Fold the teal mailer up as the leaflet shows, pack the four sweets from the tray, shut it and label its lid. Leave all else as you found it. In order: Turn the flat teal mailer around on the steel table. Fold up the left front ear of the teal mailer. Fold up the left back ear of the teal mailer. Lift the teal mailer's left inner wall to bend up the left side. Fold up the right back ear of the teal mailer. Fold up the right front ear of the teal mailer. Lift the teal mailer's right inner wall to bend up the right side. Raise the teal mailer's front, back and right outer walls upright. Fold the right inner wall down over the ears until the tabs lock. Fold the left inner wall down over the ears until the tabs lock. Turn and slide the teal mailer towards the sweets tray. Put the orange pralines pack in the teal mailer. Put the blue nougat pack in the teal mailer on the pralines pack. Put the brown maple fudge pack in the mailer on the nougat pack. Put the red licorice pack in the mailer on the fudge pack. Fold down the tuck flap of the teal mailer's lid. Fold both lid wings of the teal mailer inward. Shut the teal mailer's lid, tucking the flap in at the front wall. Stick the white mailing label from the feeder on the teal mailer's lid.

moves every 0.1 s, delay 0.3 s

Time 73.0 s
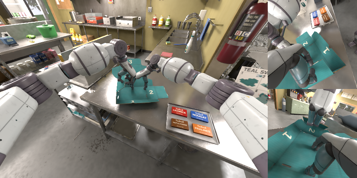C542 R510633402493598480400493503082t521507654i530609655m505609655e599574323 L484609387462593498408462494004t524465634i529437635m509444579e396566321 E500542

Rm499508502 Lt499513503i497487500m500500507
Lt500512506i499490500m500500505
Rm500506502 Lt499509507i499494500m500500504
Lt499503504
Rm500505502 Lt498499502
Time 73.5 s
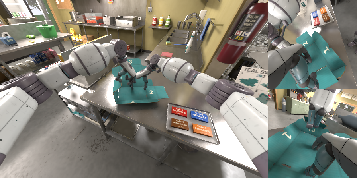C542 R510633402493598480400493503084t521507653i530609655m505613654e599574323 L484609387462593498408462494031t524482635i525415635m509446590e396566321 E500542

Rm499504502 Lt499497501
Rt500495500m499504502 L496496502500500499500t499496501
Rm499503501 L489483502500499497500t497496501
R501503499 L483473502500499494500t500496499e482490493
R501482499m500502501 L482472502500499490500e477493489
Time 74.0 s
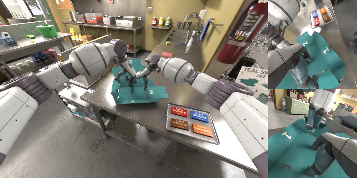C542 R510633402493598480400493503084t522506653i530609655m506612655e599574323 L484609387462593498408462494037t523485641i525411635m509446593e396566321 E500542

R505462503499499499500t500496500 L482475503501498487500t502497497
R512450509502498503500t500501500m501497499 L483475502501498485500t502497496
R522458515503497507500t500504500m500495499 L486480500501498488500t502497496
R531468523505495511500m500496499e502491501 L492491500500499494500t501497496
R538476530506493514500e496494503 Lt501497496
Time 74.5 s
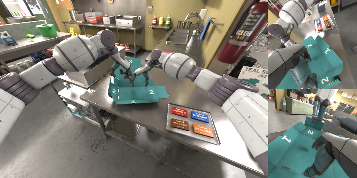C542 R512622402494598480400494502089t522502653i530609655m505614656e601570323 L476596387477597499403477491031t523480639i525410635m509446593e387563315 E500542

R542480533506493516500e489495506 L502503502499500500500
R539483531506493515500e482494509 Lt500498499
R533483527506494513500 Lt500498500
R528485523505495510500
R520489517504496507500
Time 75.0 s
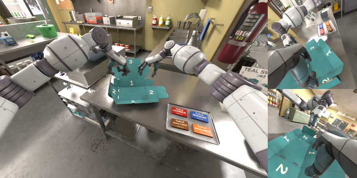C542 R528607416472595487405471490083t522506653i530609655m506610655e600565324 L474593387485599499402485490027t524475633i525410635m509446593e381564312 E500542

R510495509502498503500
hold
hold
L500500500
hold
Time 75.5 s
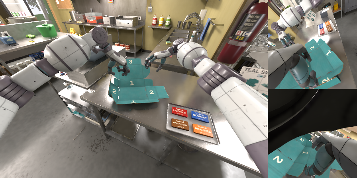C542 R538600425459591492411458482083t522506653i530609655m506610655e587559330 L474593387485599499402485490025t524474634i525410635m509446593e382564312 E500542

hold
R498502500 L499500499
L499500498
hold
R500500499
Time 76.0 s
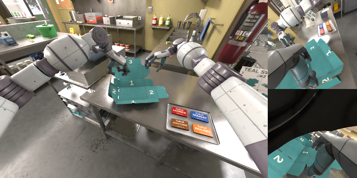C542 R538601425460591492411459482083t522506653i530609655m506610655e587559330 L474592388485599499402485490025t524474633i525410635m509446593e382564312 E500542

hold
hold
Lt500501503i500497505m499500503
Lt500509513i500486515m499496522
Lt501523519i502472518m497472549
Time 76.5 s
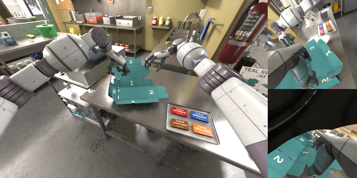C542 R538601425460591491411459482083t522506653i530609655m506610655e588560330 L473592387485599499402485490025t524474633i525410635m509446593e381564312 E500542

Lt498532515i503469512m497446553
Lt499530505i505476503m498436537
Lt497517499m500451513
Lt498508498m501474501
Lm501489499
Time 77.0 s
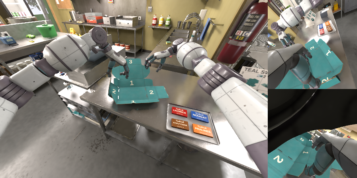C542 R538601425460591491411459482083t522506653i530609655m506610655e588560330 L473592387485599499402485490089t524502654i527377655m505408649e381564312 E500542

Lm500496500
Ri500501500m500498500
Rt500496501i498506501m500484496
Rt500488501i495511501m501459477
Rt500484499i493516498m502452455
Rt500485498i494512498m503465452
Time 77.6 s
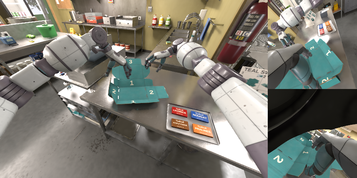C542 R538601425460591491411459482083t522506653i530609655m506609655e588560330 L473592387485599499402485490119t521514652i529372654m506370655e381564312 E500542

Ri497508498m502485467
hold
Rm500498492
Rm500500494
R500501500t500507502i500498501 Lt500492502i500503501m500502500
